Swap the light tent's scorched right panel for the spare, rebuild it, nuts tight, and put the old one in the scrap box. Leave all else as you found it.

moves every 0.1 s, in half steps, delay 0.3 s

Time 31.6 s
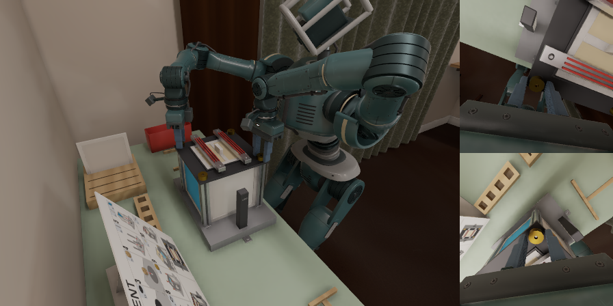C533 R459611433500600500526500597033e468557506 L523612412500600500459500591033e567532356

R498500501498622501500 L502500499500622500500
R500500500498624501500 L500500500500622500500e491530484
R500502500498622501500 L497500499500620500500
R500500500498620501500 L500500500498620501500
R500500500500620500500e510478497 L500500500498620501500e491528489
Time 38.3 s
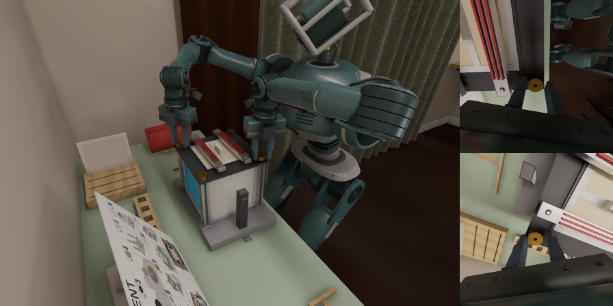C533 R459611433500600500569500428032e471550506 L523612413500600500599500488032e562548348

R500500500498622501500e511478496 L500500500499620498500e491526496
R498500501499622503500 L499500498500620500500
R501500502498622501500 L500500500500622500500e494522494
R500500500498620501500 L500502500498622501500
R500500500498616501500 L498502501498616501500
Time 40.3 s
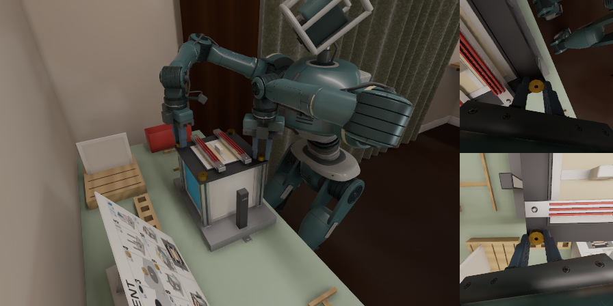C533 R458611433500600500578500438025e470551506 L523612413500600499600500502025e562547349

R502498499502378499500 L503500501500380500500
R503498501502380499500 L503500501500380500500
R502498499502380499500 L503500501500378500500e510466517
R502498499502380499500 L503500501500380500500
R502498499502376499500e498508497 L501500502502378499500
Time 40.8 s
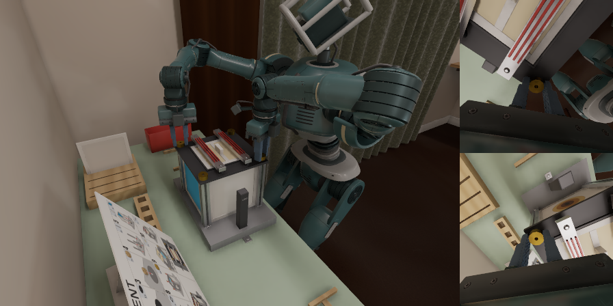C533 R458611433500600500590500544025e469556506 L523612413500600500542500591025e564540352

R502498499502378499500 L501500502502378499500
R502498499502378499500 L503500501500378500500e513460527
R502498499502380499500 L503500501500380500500
R503498501502378499500 L501500502500378500500
R502500499502378499500e498508501 L501500502502380499500
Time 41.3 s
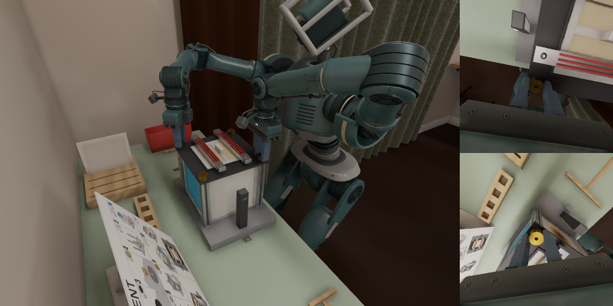C533 R458611433500600500489500599025e468559506 L523612412500600500428500570025e567530357

R502500499502386499500 L501500502500388500500
R502496499500428500500 L503496501500428500500
R502492499500472500500 L501492502500472500500
hold
hold
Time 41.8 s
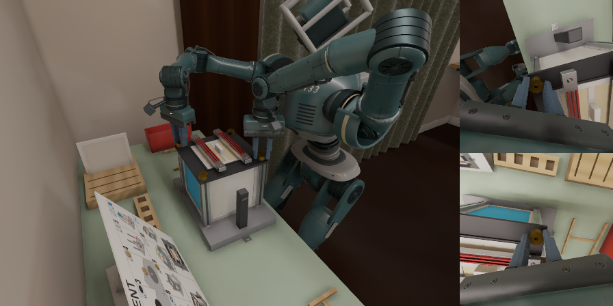C533 R458611433500600500418500557025e467561506 L523612413500600499400500491025e570522365

hold
R500474504499504498500 L502476496500502500500
R496452516499510498500 L506456487500510500500
R481458555500532500500 L516458451501534502500
R466480592501556502500 L527476415500558500500e574540429
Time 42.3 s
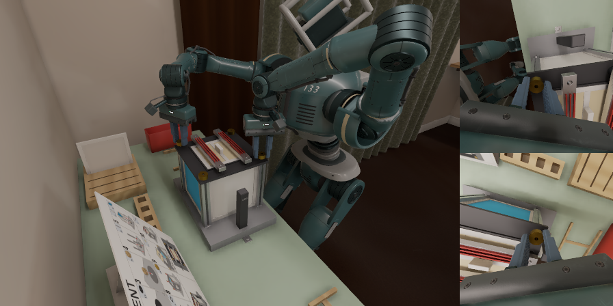C533 R458609433500600500417500556025e467560506 L523609412501600500401500490025e572521365

R456494611500568500500 L534492392499570498500e584558421
R456498616500570500500 L536500387497576499500e585574423
R457502617500572500500 L537508386498580501500e582598427
R458508615500574500500 L536518387497584499500
R459526612500582500500 L533540393497590499500
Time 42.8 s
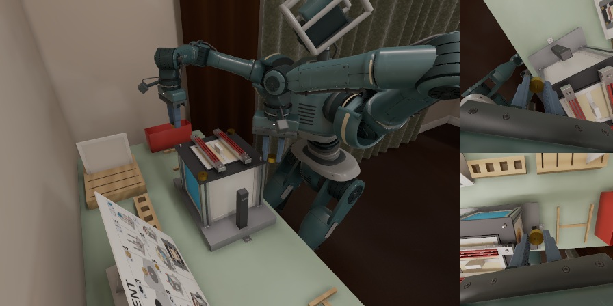C533 R450603456500600500452500588025e469559527 L530603391500600501408500540025e591533348

R461548604500586500500e528522576 L528562409497592499500
R468576584500588500500 L521586430497588499500e541586476
R476596558500584500500 L514604452497582499500
R485616534500578500500 L507618473497574499500
R493622516500570500500 L501618490498566501500e497546490
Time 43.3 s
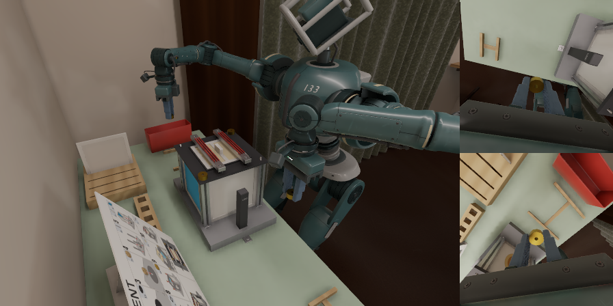C533 R440613484500600500526500597025e476565549 L539616366500600501464499593025e608558337

R499624505498564501500 L501618497500560500500e489550490
R500620500498560501500 L499614498500556500500
R499612498498554501500 L497602499501550502500
R499600498500548500500 L498588501499542503500e481530495
R502574499500532500500 L500566500498528501500e482526497
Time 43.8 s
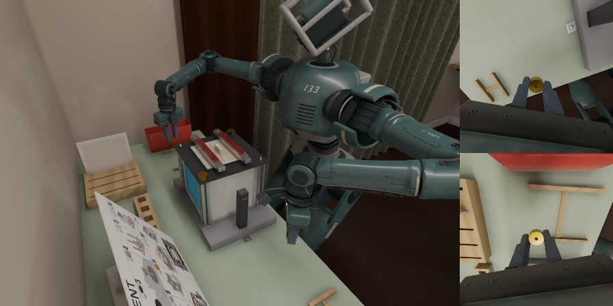C533 R438645489500600500579500561025e476576551 L540648362501600500525500597025e606571334

R499548498498516501500 L500544500500512500500
R500536500 L500534500
R500530500 L500530500
R500518500 L500516500500500500500
R500506500501500502515 L500504500500500500515
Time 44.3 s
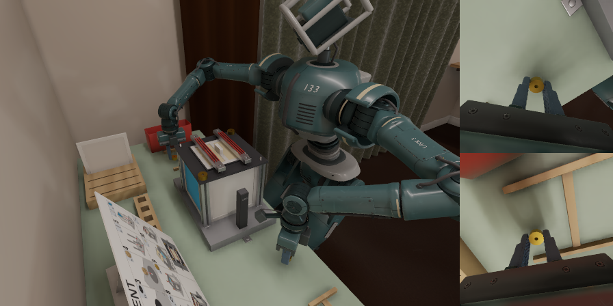C533 R438665489500600500592500539025e474582548 L540665362500600500545500589025e601577333

hold
L500500500
hold
hold
hold
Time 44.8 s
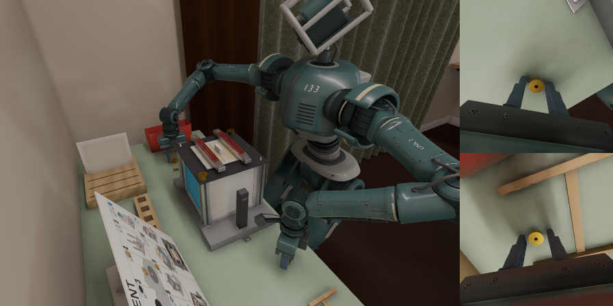C533 R438666489499600500592500539040e474583548 L540667362500600500545500589040e600578333

R499474498 L500476500500502500500
R499442498500508500496 L500446500500508500496
R500408500500534500500 L502414499500530500500
R501388502500560500500 L503394501500554500500
R500378500500574500500e509454511 L501384502500570500500
R500374500500582500500 L500382500499578498500
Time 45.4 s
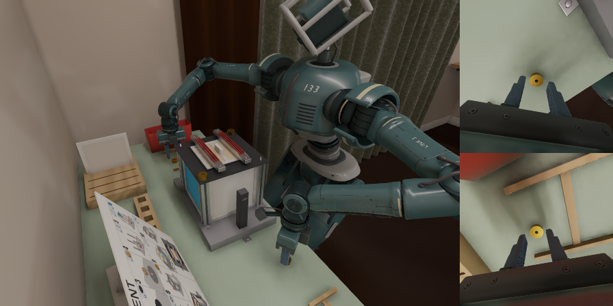C533 R438655489500600500596500529036e475579550 L540656362500600500554500584036e604575333

R503374501500586500500 L500380500499582498500e510468506
R510376497500588500500 L497380502499584498500e500466504
R527382487500594500500 L483384510499590498500e480458502
R548394475500600500500 L466392517499596498500e455452503
R572416460500602500500 L442406527499602498500e429448505
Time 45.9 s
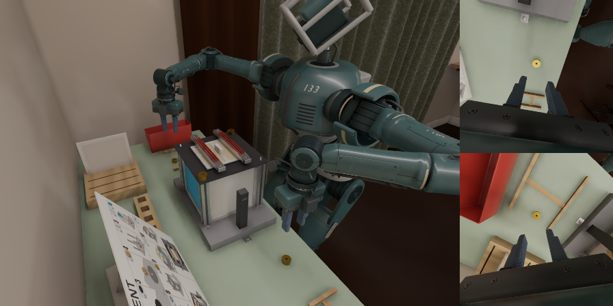C533 R440618488500600500586500448036e477568552 L539621363500600500598500522036e609568335

R590440452500598500500 L422426536500602500500e408446512
R602468445500588500500 L404454547500596500500
R609488441500578500500 L396474552500588500500
R613498439497572499500e492464463 L390490553500580500500
R611502440497570499500e493458456 L390498553500574500500
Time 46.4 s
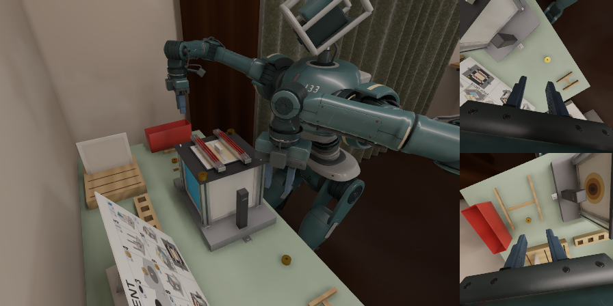C533 R462601476499600501517501401036e477559548 L520602372500600500577500437036e590555337

R612504442497570499500e494456441 L390500553500574500500
R610506443499568498500e495454431 L393502551501572502500
R602508445499562498500 L402508546499564503500
R589512450499554498500 L417514539499554503500
R557528467497534499500 L449528523499534503500
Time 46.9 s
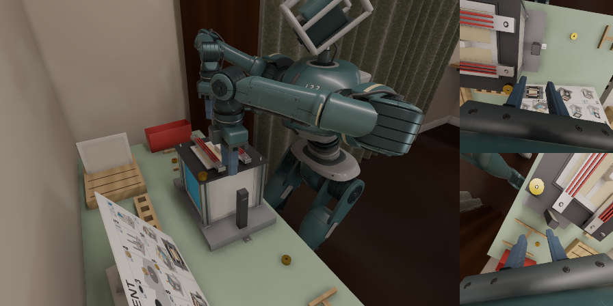C533 R491601460499600501455500411036e475547535 L491601386501600500520500402036e559552349

R524538486497514499500 L478536506499514503500
R507528496499504498500 L495528499
R502512499 L497512499500500500500
hold
hold
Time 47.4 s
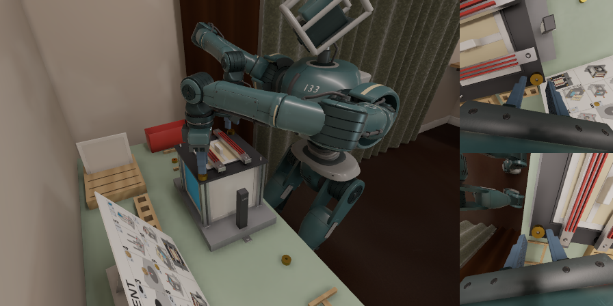C533 R501607455500600501437500422036e475543523 L481607390500600500498500400036e548556355

R496504498500512500497 L502504499500516500497
R495508499500522500500 L500508500500532500500
R495512499500520500500 L499512498500538500500
R497516499498514501500 L497516499500536500500e499506498
R500518500500508500500 L500518500500522500500
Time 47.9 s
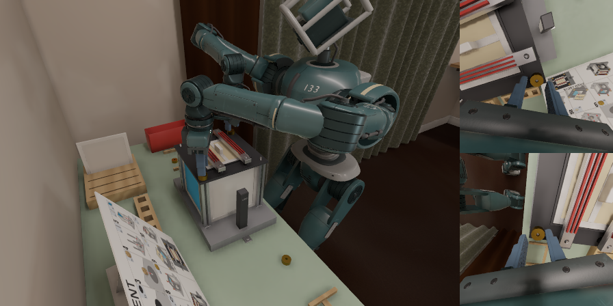C533 R501608454500600501430500429033e475543523 L481609390500600500483500401033e548557355

R500516500 L500520500
L500514500
R500502500498500501483 L500506500500500500483
hold
hold
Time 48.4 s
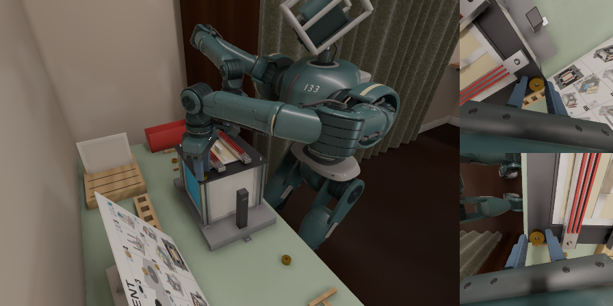C533 R500612454500600501426501432033e474544522 L481613390500600500470500405033e547559354

R500500500
R500500500502492499500 L500500500500492500500
R500500500502452499500 L500500500500452500500
R502500499502406499500 L500500500500406500500
R500500500501386497500e491522501 L501500502500386500500e503482505
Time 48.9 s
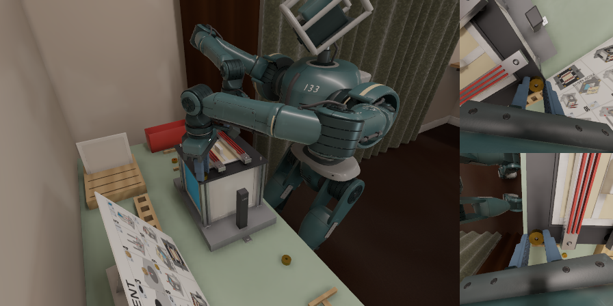C533 R500612454500600501430500428025e474544523 L481613390500600500476500403025e547559354

R500500500501382497500 L501500502500382500500
R500500500502382499500 L500500500502380499500
R502500499502382499500 L500500500502380499500
R500500500502382499500 L500500500501380502500e503482505
R500500500502384499500e494518494 L500500500500382500500
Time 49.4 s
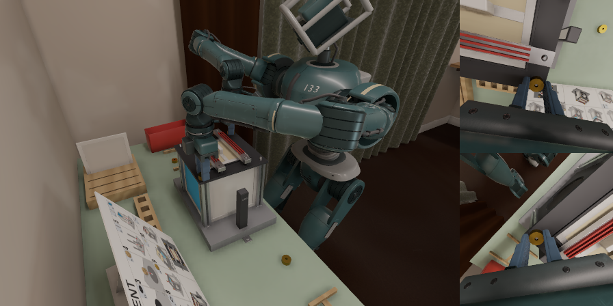C533 R500612454500600500527500404025e471550523 L481613390500600500572500431025e548555355

R500500500502384499500 L500500500502382499500
R500500500503382501500 L500500500501380502500
R500500500503382501500 L501500502500382500500e505476509
R500498500502382499500 L501500502500382500500
R500498500502382499500e495516496 L501500502500380500500
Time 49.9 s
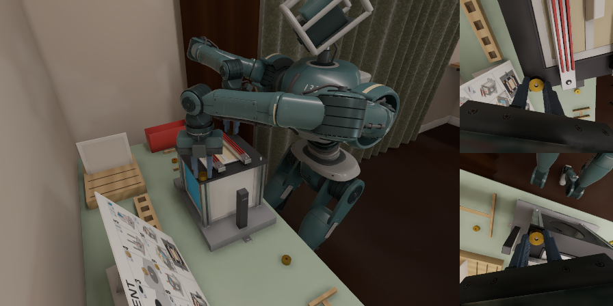C533 R501612454500600500597500478025e469557522 L481612390500600500595500532025e548551357

R500498500502382499500 L500500500502380499500
R502498499502382499500 L500500500502382499500
R502498499502382499500e496516493 L501500502502380499500
R500498500502384499500 L501500502500382500500
R500498500502382499500 L501500502500382500500e503472517
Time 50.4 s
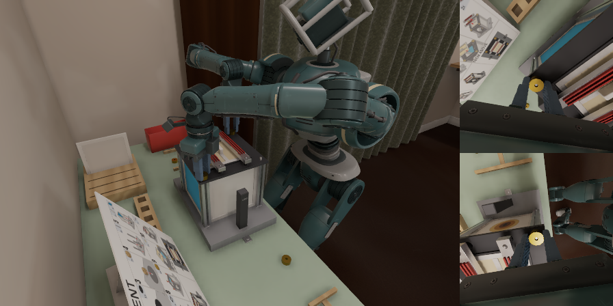C533 R500612454500600500573500568025e467562521 L481612390500600500525500597025e549545359

R500498500502382499500 L501500502502382499500
R500498500502380499500 L501500502502380499500
R500498500502382499500e499512494 L501500502502380499500
R500498500502384499500 L501500502500382500500
R500498500501384502500 L501500502500382500500e500488512
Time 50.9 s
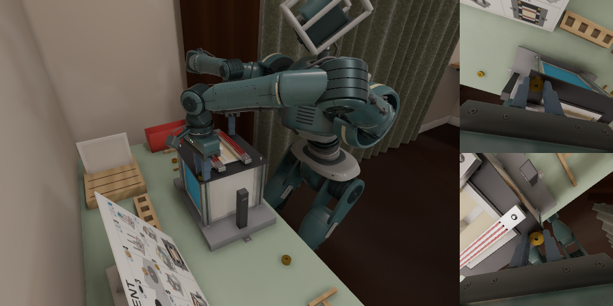C533 R500612454500600500463500593025e466568519 L481612390500600500419500558025e549539364

R500498500501384502500 L501500502500382500500e500500500
R500498500503382501500 L501500502502380499500
R500498500503390501500 L500500500502390499500
R500498500500428500500 L501500502502430499500
L501500502502474499500
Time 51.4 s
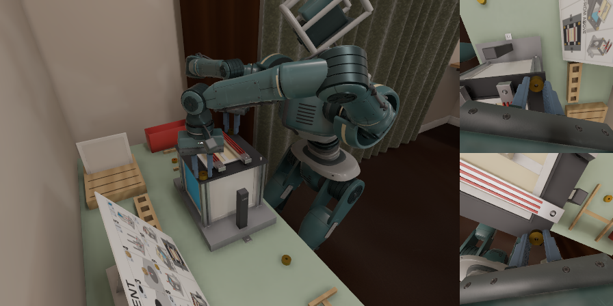C533 R501612454500600500403500523025e466572518 L481612390500600500406500465025e550536366

hold
hold
R500498500501524502510e500490500 L500502500500526500510
R500498500499554503508 L500502500500554500508
R500498500498584501500 L500500500502584499500
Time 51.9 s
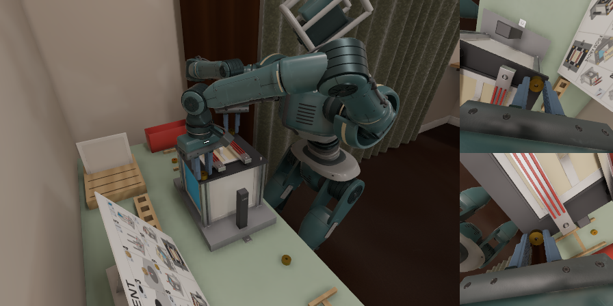C533 R500612454500600500400501492025e465574518 L481612390500600500422500438025e550534368

R500500500497606499500e504480507 L499500498500606500500
R500500500499620498500 L499500498500618500500
R501502502500622500500 L502500499500620500500
R500502500498624501500 L502500499498622501500
R500500500498620501500e504476507 L500500500498622501500
